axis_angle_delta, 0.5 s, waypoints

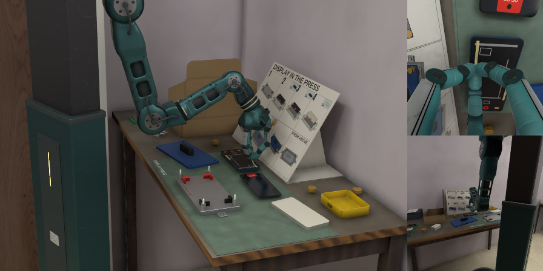R 403 -216 41, 1 0 -100, -61 79 -1, 0, tips 0 -7 152, 7 4 152, -7 4 152. Base. Camera -915 -1381 731, 65 68 -34, 73 -68 2

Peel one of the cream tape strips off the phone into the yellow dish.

position: -0.1 -1.4 4.7; rotation: -0.64 0.02 -0.77 4.3; thumb: 0.0 0.4 -0.2; index: -0.5 -0.3 -0.3; middle: 0.5 -0.3 -0.2
